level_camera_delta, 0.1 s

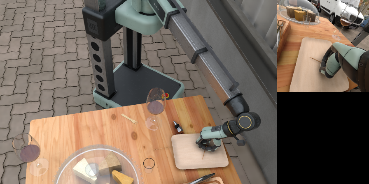R 299 1015 512, -10 97 -24, -93 0 37, 0, tips 18 39 106, 19 52 108, 7 45 63, -10 43 56. Camera 1014, 1 78 63, 100 -1 0

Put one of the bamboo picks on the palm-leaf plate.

R500501501500500500500t500497500i499505500m500500502r500499503
